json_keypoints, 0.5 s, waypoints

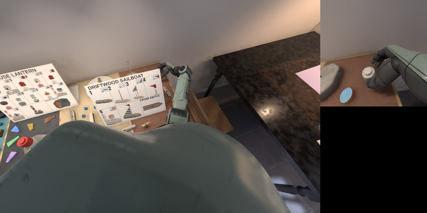R 654 411 44, -36 60 -72, 86 51 0, 60, tips 20 17 148, 31 96 150, 8 95 150, -13 49 79. Base. Head 33 63. Camera 83 35 788, 38 25 -89, 54 -84 0
{"arm": {"points": [697.3, 339.6, 130.0, 619.9, 390.8, 44.2, 688.2, 431.6, 43.9], "thumb": [19.5, 17.2, 148.4], "index": [30.9, 96.3, 149.8], "middle": [8.4, 95.5, 149.7], "ring": [-13.4, 48.5, 79.3]}, "base": [0.0, 0.0, 0.000], "head": [0.575, 1.095]}

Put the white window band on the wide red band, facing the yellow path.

{"arm": {"points": [687.8, 353.5, 115.4, 616.4, 408.5, 29.5, 673.7, 442.4, 29.4], "thumb": [19.6, 23.4, 148.6], "index": [30.9, 88.6, 150.0], "middle": [8.4, 86.7, 149.9], "ring": [-13.4, 48.1, 79.9]}, "base": [-0.3, 0.0, 0.000], "head": [0.572, 1.095]}
